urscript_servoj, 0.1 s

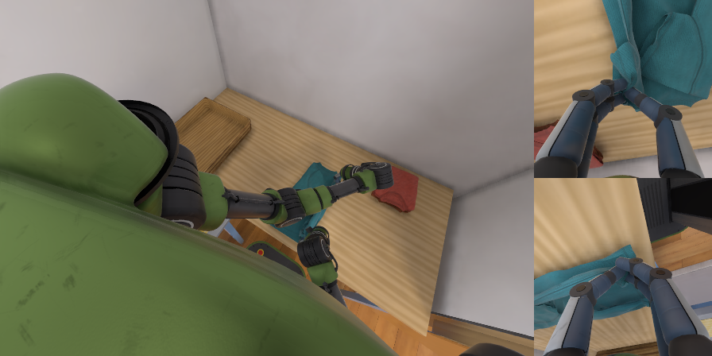R joints -55 -27 128 -34 -82 -107, 269 -42 53, 1 14 -99, -96 28 3, 0, tips 0 -4 145, 12 -1 144, -12 6 148. L joints -38 31 65 -40 -106 -81, 557 -63 77, 0 0 -100, 35 94 0, 0, tips 0 11 145, 12 -3 146, -12 -2 147. Torso joints 658. Base. Camera 86 33 843, 38 25 -89, 55 -84 0
servoj([-0.9612, -0.4737, 2.2365, -0.5930, -1.4274, -1.8646]) # right
rq_move(255) # right
set_thumb([0.000, -0.004, 0.145]) # right
set_index([0.012, -0.001, 0.144]) # right
set_middle([-0.012, 0.006, 0.148]) # right
servoj([-0.6598, 0.5471, 1.1376, -0.6957, -1.8545, -1.4120]) # left
rq_move(255) # left
set_thumb([0.000, 0.011, 0.145]) # left
set_index([0.012, -0.003, 0.146]) # left
set_middle([-0.012, -0.002, 0.147]) # left
set_torso([0.658])
set_base([0.000, 0.000, 0.0000])

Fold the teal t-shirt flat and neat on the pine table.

servoj([-0.9158, -0.5117, 2.2514, -0.5816, -1.3837, -1.8892]) # right
set_thumb([0.000, 0.018, 0.132]) # right
set_index([0.012, -0.013, 0.138]) # right
set_middle([-0.012, -0.017, 0.136]) # right
servoj([-0.6993, 0.6141, 0.9881, -0.6730, -1.8142, -1.3256]) # left
set_thumb([0.000, -0.013, 0.132]) # left
set_index([0.012, 0.015, 0.137]) # left
set_middle([-0.012, 0.017, 0.136]) # left
set_base([0.000, 0.000, -0.0002])
